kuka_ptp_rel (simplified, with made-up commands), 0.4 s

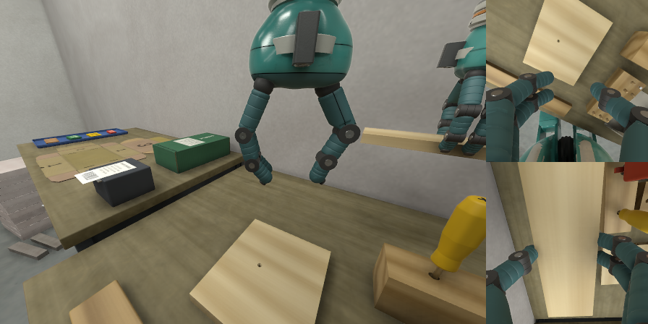R joints 78 77 -57 99 94 -95 -104, 471 -333 999, 0 -1 -100, -81 59 0, 63, tips 0 -41 145, 12 39 146, -12 39 146. L joints 99 27 -70 97 -87 93 -9, 386 -50 984, -1 1 -100, -16 -99 -1, 42, tips 0 36 146, 12 -23 147, -12 -23 147. Torso joints 476. Base. Head 0 22. Camera 201 0 1066, 93 0 -38, 0 -100 0

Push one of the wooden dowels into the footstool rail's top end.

R: PTP_REL {A1 6.84, A2 4.67, A3 2.28, A4 3.15, A5 7.04, A6 -7.14, A7 2.15}
R: GRIP(48.0)
L: PTP_REL {A1 1.24, A2 -13.72, A3 -2.82, A4 -12.53, A5 -2.96, A6 -2.86, A7 -1.81}
L: GRIP(22.8)
L: SET_thumb({thumb_x 0.0, thumb_y -10.3, thumb_z -3.0})
L: SET_index({index_x 0.0, index_y 5.6, index_z -2.5})
L: SET_middle({middle_x 0.0, middle_y 5.6, middle_z -2.5})
